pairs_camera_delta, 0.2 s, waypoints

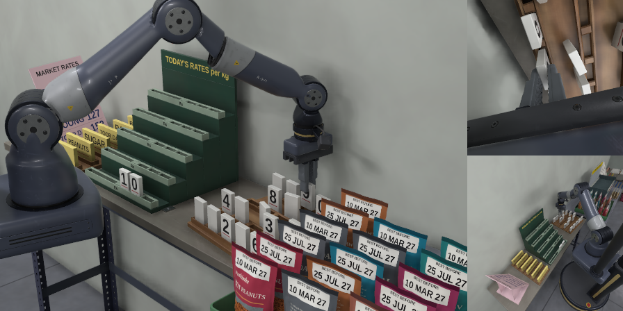R 173 69 1649, 3 93 38, -81 24 -53, 11. Base. Camera 762, -2 -93 -37

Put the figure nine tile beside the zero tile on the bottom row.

position x=-1 y=-39 z=-15 rotation rx=+0.1 ry=+0.0 rz=-0.1 grip=-11 | base forward=+0 left=+1 turn_left=+0.0
